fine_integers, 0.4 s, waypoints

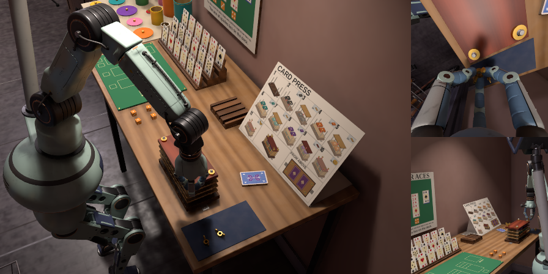R 242 -424 139, 0 0 -100, 56 -83 0, 10, tips 0 -15 146, 12 7 146, -9 6 146. Base. Camera -50 -1092 1079, 32 63 -71, 89 -45 0
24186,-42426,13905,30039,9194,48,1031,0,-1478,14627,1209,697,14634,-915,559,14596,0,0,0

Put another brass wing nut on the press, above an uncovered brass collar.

25035,-38496,17674,29404,11207,-14,0,0,-700,14266,118,-96,13993,-98,97,14150,7,-8,-1
